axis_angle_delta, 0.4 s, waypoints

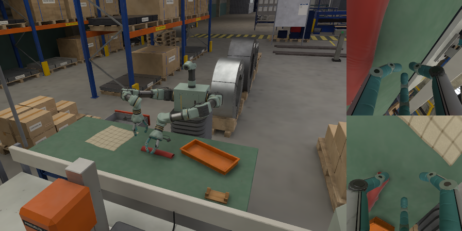R 507 -272 960, 0 0 -100, -100 8 0, 75, tips 0 -46 147, 39 23 147, -40 23 147. L 659 -110 911, 69 -12 -71, 51 78 36, 18, tips 0 20 146, 12 -8 145, -14 -7 145. Base. Camera 1850 511 1814, -84 -32 -43, -34 94 -3

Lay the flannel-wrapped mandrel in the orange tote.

right position: 1.5 2.3 -0.6; rotation: 0.09 0.12 -0.99 1.0; gripper: 7.5; thumb: 0.0 0.0 0.0; index: 0.0 0.0 0.0; middle: 0.0 0.0 0.0
left position: -2.2 3.2 1.5; rotation: 0.41 0.49 -0.77 25.6; gripper: 7.6; thumb: 0.0 2.6 0.0; index: 2.8 -1.5 0.1; middle: -2.6 -1.6 0.1
base: 0.0 0.0 0.0
